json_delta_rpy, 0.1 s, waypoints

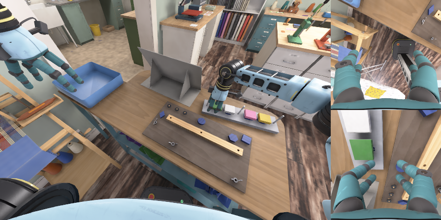R 557 -206 100, 1 -1 -100, -97 24 -2, 45, tips 18 -30 131, 19 31 131, -19 31 131, -19 -31 131. L 362 360 363, 0 0 -100, 0 -100 0, 112, tips 19 66 131, 19 -66 131, -19 -66 131, -19 66 131. Base. Camera 128 9 574, 62 7 -78, 11 -99 0

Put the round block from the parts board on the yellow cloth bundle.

{"right": {"position": {"x": -38.3, "y": 35.0, "z": -35.0}, "rotation": {"roll": 0.1, "pitch": 0.9, "yaw": 0.0}, "grip": 0.24, "thumb": {"thumb_x": 0.0, "thumb_y": 6.3, "thumb_z": -1.5}, "index": {"index_x": 0.0, "index_y": -9.9, "index_z": -2.0}, "middle": {"middle_x": 0.0, "middle_y": -9.9, "middle_z": -2.0}, "ring": {"ring_x": 0.0, "ring_y": 9.9, "ring_z": -2.0}}, "left": {"position": {"x": 0.6, "y": 0.4, "z": -0.7}, "rotation": {"roll": 0.1, "pitch": -0.1, "yaw": 0.0}}, "base": {"forward": 0.0, "left": 0.1, "turn_left": 0.1}}
